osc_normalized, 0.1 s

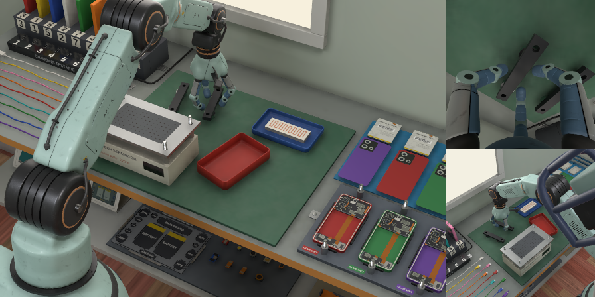R 599 56 36, 0 0 -100, -29 96 0, 43, tips 0 -31 147, 24 15 146, -24 15 146. Base. Camera -679 -787 1222, 63 40 -66, 52 -85 -2

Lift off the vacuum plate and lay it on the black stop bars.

[0.000, 0.000, 0.025, 0.000, 0.000, 0.000, 0.36, 0.000, 0.000, 0.000, 0.000, 0.000, 0.000, -0.004, 0.003, 0.006, 0.000, 0.000, 0.000]
